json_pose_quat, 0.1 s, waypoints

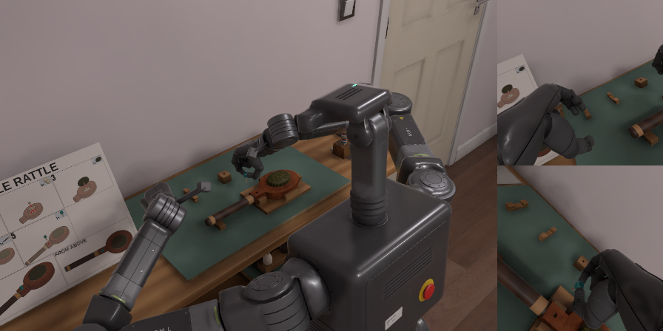R 544 -122 82, 6 1 -100, 98 17 6, 0, tips 17 36 106, 18 59 109, 6 43 64, -10 41 57, -21 41 52. L 508 144 134, 27 -39 -88, -94 11 -33, 44, tips 15 -18 124, 24 -76 126, 7 -76 125, -10 -41 66, -22 -39 60. Base. Camera -379 615 950, 64 -51 -57, -65 -76 -3
{"right": {"position": [0.544, -0.122, 0.082], "rotation": [0.019, 0.643, 0.765, 0.024], "gripper": 0.000, "thumb": [0.017, 0.036, 0.106], "index": [0.018, 0.059, 0.109], "middle": [0.006, 0.043, 0.064], "ring": [-0.010, 0.041, 0.057], "little": [-0.021, 0.041, 0.052]}, "left": {"position": [0.508, 0.144, 0.134], "rotation": [0.023, 0.623, -0.743, 0.242], "gripper": 0.044, "thumb": [0.015, -0.018, 0.124], "index": [0.024, -0.076, 0.126], "middle": [0.007, -0.076, 0.125], "ring": [-0.010, -0.041, 0.066], "little": [-0.022, -0.039, 0.060]}, "base": [0.000, 0.000, 0.000]}

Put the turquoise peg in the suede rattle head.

{"right": {"position": [0.517, -0.123, 0.080], "rotation": [0.017, 0.641, 0.767, 0.022], "thumb": [0.021, 0.062, 0.088], "index": [0.025, 0.032, 0.086]}, "left": {"rotation": [0.021, 0.625, -0.743, 0.238], "thumb": [0.015, -0.016, 0.125], "middle": [0.007, -0.077, 0.125], "ring": [-0.010, -0.041, 0.065], "little": [-0.022, -0.039, 0.058]}}
